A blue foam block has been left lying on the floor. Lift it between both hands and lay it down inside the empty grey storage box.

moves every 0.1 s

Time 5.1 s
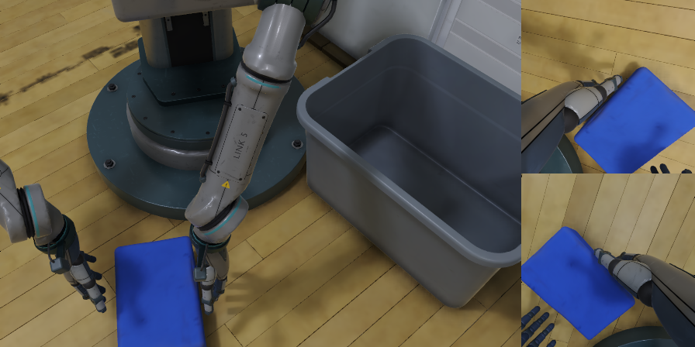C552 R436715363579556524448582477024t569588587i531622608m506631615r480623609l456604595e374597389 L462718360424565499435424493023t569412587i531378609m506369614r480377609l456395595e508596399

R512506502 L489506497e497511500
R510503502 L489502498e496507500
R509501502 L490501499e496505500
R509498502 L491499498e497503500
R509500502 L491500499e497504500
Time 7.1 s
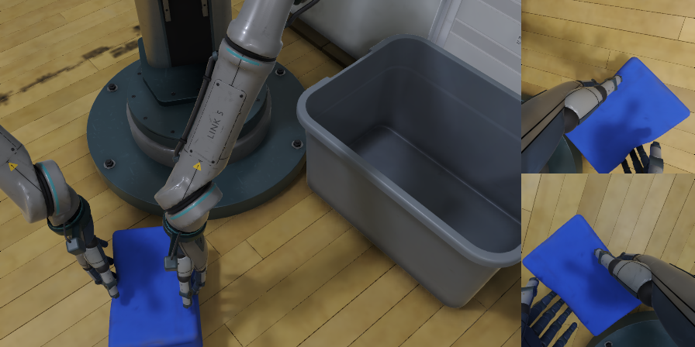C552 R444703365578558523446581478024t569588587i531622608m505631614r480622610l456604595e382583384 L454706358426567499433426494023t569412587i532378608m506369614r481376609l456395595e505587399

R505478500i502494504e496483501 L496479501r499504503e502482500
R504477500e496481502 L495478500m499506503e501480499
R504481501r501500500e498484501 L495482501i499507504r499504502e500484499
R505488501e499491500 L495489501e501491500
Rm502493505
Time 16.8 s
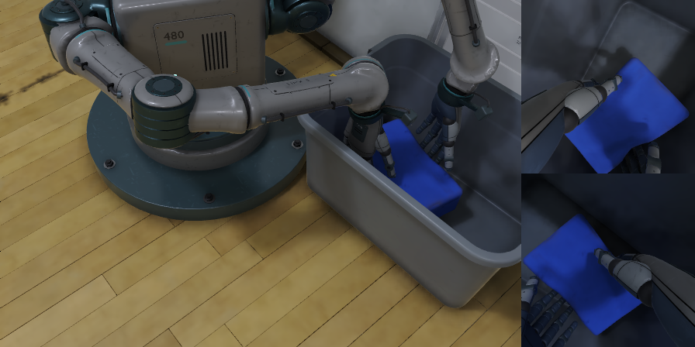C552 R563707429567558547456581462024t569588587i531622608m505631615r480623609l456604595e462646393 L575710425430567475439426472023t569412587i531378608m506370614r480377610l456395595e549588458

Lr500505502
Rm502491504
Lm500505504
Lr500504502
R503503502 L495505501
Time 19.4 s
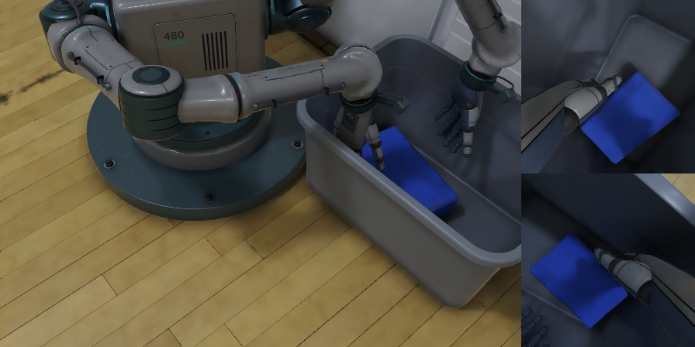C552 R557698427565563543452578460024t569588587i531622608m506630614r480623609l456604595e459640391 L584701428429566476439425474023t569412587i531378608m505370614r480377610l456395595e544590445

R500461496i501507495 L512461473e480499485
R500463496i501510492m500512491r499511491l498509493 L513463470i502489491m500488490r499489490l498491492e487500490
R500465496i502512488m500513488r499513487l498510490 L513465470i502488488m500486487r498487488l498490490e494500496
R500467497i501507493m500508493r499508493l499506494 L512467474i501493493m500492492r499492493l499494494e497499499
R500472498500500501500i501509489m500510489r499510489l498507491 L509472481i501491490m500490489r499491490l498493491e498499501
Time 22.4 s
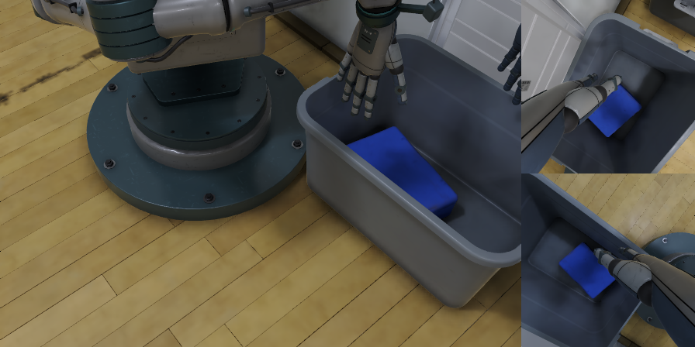C552 R557653425564563543451577460044t569588587i534642589m506652594r478644589l452620578e457605394 L592655411428566476440425474044t569412587i534358589m505347593r478357590l452379578e536566441

hold
hold
hold
hold
hold
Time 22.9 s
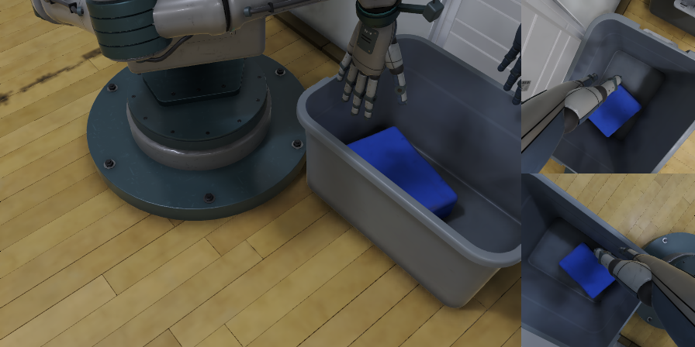C552 R557653425564563543451577460044t569588587i534642589m506652594r478644589l452620578e457605394 L592655411428566476440425474044t569412587i534358589m505347593r478357590l452379578e536566441

done
